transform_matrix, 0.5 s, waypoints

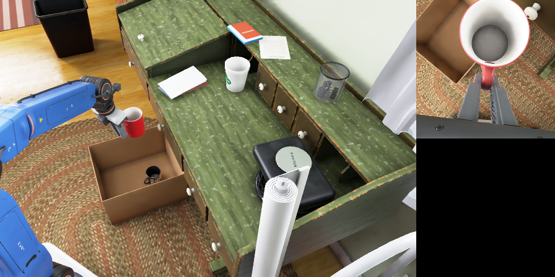R 822 42 752, 20 -1 -98, -5 -100 0, 15. Camera 236 -695 1732, 57 33 -75, 52 -86 2
matrix: 0.978 -0.047 0.204 0.822 -0.045 -0.999 -0.012 0.042 0.205 0.003 -0.979 0.752; gripper: 0.015

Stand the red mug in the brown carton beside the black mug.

matrix: 0.968 0.135 0.212 0.860 0.132 -0.991 0.027 0.121 0.213 0.002 -0.977 0.572; gripper: 0.000
